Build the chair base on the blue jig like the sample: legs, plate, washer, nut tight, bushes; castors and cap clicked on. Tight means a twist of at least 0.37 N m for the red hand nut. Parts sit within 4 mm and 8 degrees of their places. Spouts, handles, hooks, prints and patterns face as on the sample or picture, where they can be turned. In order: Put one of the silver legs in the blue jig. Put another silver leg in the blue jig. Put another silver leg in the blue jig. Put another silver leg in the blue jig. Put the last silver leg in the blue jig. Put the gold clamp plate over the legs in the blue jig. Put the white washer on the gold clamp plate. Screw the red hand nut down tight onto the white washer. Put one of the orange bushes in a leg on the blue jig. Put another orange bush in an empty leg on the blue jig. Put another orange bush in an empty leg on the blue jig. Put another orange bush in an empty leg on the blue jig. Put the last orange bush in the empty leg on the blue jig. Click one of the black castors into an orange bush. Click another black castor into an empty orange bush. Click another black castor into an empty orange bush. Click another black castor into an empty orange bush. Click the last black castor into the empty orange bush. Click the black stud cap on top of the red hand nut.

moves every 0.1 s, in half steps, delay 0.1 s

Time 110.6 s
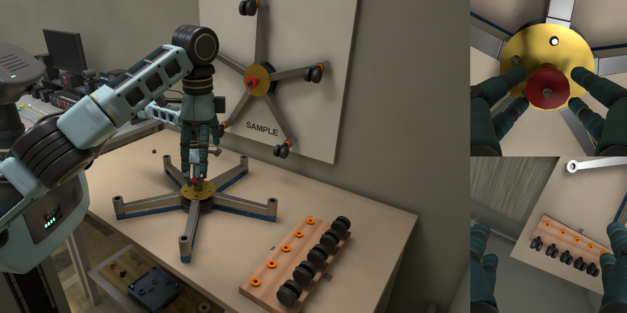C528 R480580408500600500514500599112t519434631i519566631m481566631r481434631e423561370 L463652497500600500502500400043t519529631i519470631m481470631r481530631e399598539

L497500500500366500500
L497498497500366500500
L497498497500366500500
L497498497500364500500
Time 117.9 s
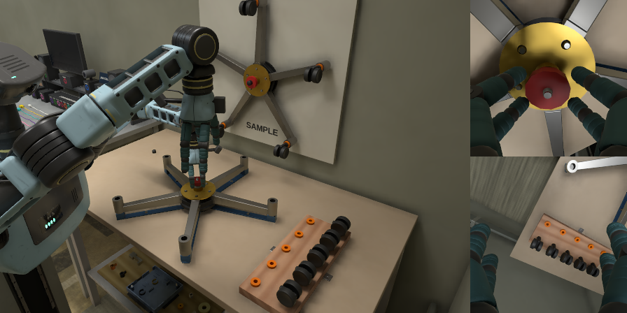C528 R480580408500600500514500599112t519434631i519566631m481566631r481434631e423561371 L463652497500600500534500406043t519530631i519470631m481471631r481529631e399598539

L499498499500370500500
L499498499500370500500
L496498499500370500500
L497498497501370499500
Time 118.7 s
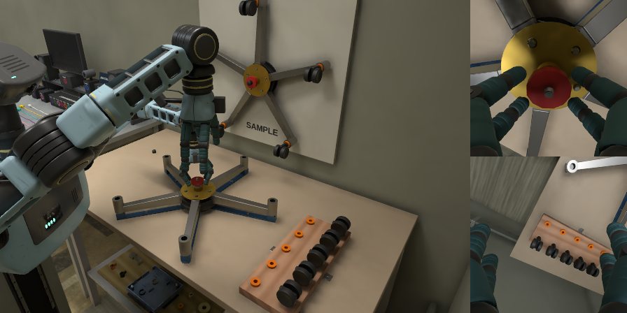C528 R480580408500600500514500599112t519434631i519566631m481566631r481434631e423561371 L463652497500600500595500532043t519530631i519470631m481471631r481529631e399598539

L499498499500370500500
L499498499500370500500
L499498499500368500500
L497498497500368500500
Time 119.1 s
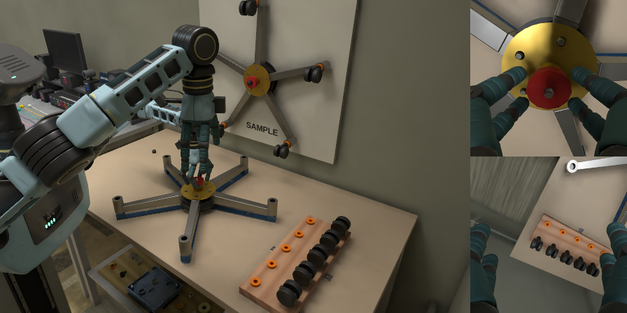C528 R480580408500600500514500599112t519434631i519566631m481566631r481434631e423561371 L463652497500600500546500589043t519530631i519470631m481471631r481529631e399598539

L496498499500380500500t500496500i500504500m500504500r500496500
L496498499500402500500
L499498499500430500500t500496500i500504500m500504500r500496500
L499498499500458500500t500496500i500504500m500504500r500496500e504508501
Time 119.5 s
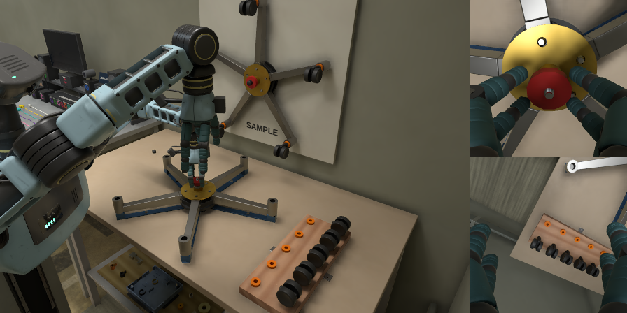C528 R480580408500600500514500599112t519434631i519566631m481566631r481434631e423561371 L463652497500600500481500598037t519527631i519473631m481473631r481527631e399598539

Re501498499 Lt500496500i500504500m500504500r500496500
L499500499500498500500t500496500i500504500m500504500r500496500
L497500497500516500500t500501500i500504500m500504500r500501500
L497500497500538500500t500499499r500497499
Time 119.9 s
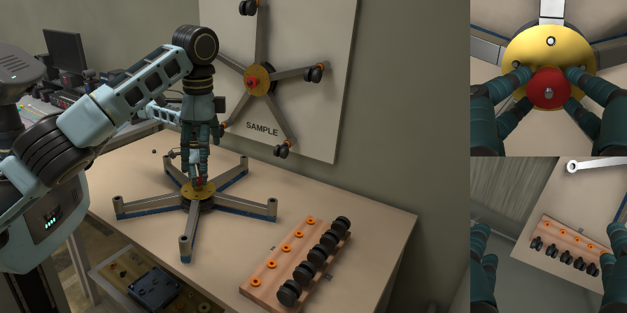C528 R480580408500600500514500599112t519434631i519566631m481566631r481434631e423560371 L463652497500600500469500595031t519523631i519476631m481476631r481524631e400598539

L497498497500566500500t500495499i500508498m500507498r500491498
L497498500500594500500t499492498i500509497m500509497r500488497
L497498500500616500500t499494499i500507498m500507498r500491498
L499498499500626500500i500507498m500508498r500491498
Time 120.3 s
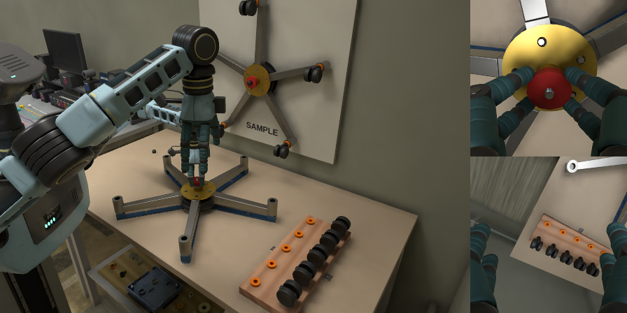C528 R480580408500600500514500599112t519434631i519566631m481566631r481434631e423560371 L463652497500600500509500600028t519522630i519478631m481478631r481522631e399598539

L497498497500630500500i500509497m500510497r500490497e503506503
L497498497500630500500t500493498i500510497m500511497r500489497
L497498497500630500500i500511496m500512496
L497498497500630500500i500511497r500488497
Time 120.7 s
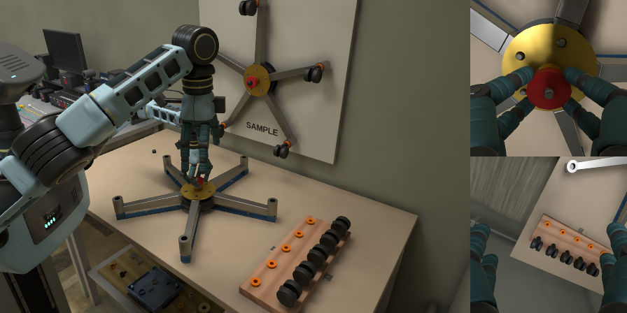C528 R480580408500600500514500599112t519434631i519566631m481566631r481434631e423561371 L463652497500600500576500566027t519522630i519478631m481478631r481522631e399598539

L497498497500630500500
L499498499500632500500m500511497
L499498499500632500500
L497498497500630500500
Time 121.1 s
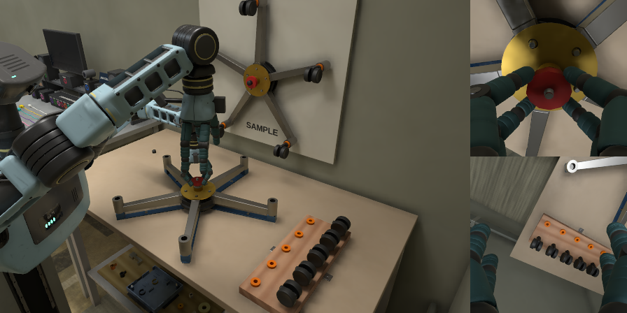C528 R480580408500600500514500599112t519434631i519566631m481566631r481434631e423561371 L463652497500600500600500494027t519522630i519479631m481478630r481522631e399598539

L497498497500630500500
L497498497500630500500
L497498497500630500500
L497498497500630500500
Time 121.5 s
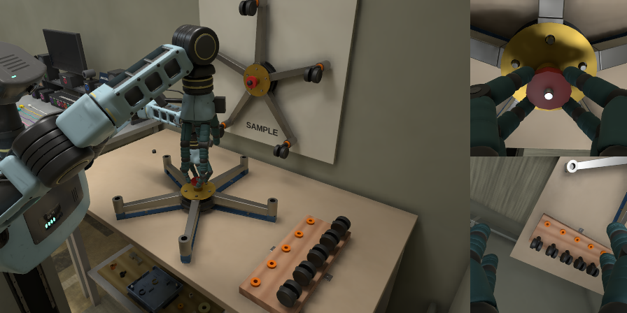C528 R480580408500600500514500599112t519434631i519566631m481566631r481434631e423561371 L463652497500600500568500426027t519522630i519478631m481478631r481522631e399598539

L497498497500630500500
L497498497500632500500
L497498497500632500500
L497498497500632500500
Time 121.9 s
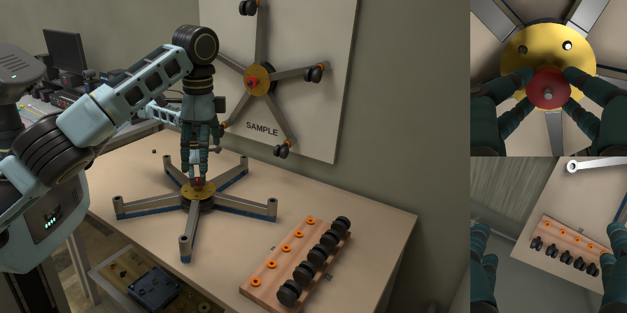C528 R480580408500600500514500599112t519434631i519566631m481566631r481434631e423561371 L463652497500600500497500400027t519521630i519478631m481478631r481522631e399598539

L497498497500630500500
L497498497500630500500
L499498499500630500500
L499498499500630500500e504508501
